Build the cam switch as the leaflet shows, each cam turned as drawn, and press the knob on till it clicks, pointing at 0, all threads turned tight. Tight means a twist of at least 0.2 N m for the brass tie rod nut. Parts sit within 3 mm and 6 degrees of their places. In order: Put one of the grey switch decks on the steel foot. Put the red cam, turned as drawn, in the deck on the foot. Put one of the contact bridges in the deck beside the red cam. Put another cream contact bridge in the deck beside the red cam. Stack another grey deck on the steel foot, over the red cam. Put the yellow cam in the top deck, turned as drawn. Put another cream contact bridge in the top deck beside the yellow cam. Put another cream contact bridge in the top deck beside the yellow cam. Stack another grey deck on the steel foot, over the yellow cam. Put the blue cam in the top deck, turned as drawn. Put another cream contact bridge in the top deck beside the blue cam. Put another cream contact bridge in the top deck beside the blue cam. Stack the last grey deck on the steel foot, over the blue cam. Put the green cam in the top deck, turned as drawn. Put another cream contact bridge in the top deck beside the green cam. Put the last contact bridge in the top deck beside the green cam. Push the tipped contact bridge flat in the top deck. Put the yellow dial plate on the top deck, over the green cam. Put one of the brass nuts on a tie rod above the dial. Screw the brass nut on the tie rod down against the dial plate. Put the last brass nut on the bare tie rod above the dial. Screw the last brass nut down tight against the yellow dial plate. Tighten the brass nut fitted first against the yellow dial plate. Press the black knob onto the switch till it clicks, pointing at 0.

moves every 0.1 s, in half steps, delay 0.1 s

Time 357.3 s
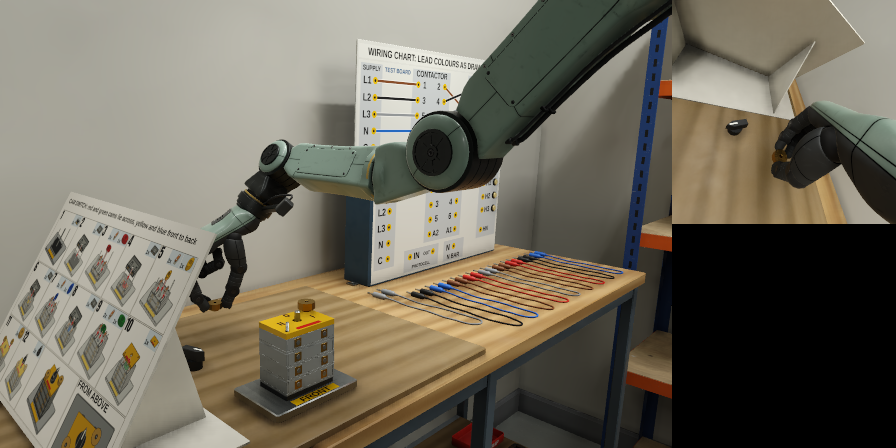C511 R454578475500600501403500475017t519537648i530574650m508572649r486551567e542510426

R521480490500464500500t500511497i499493498m499495498
R520478492500464500500t500510498i499494498
R521480490499462497500t500507498i499495498m500496498
R520478492499462497500
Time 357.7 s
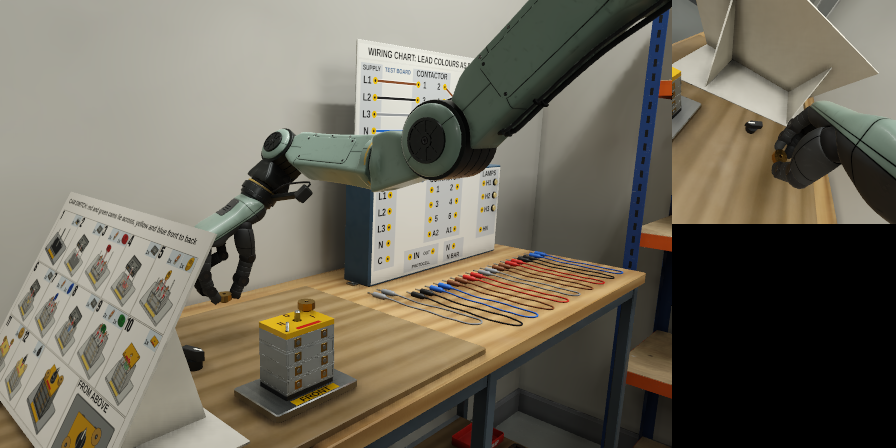C511 R458573473499600501414500449017t519537648i530574650m508572649r486551567e541506430

R521478490498462499500t501508498i499496499m500497499
R520478492498462499500t501510498i499496499
R521480490499462497500t502513496i499494498m500495498
R521480490501462498500
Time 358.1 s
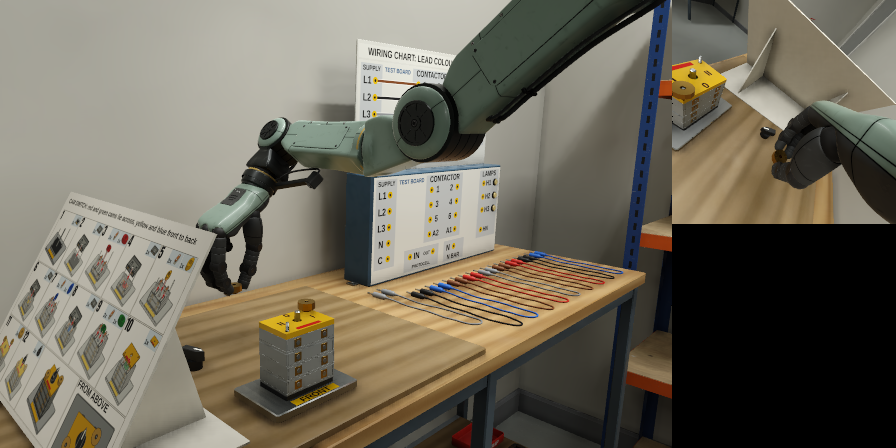C511 R463568471500600501435500424017t519537648i530574650m508571649r486551567e537499435

R519480489500462500500t501512497i499492498m500494498
R518478491498464499500t501513497
R518480491499466497500m499493498
R517484493499470497500
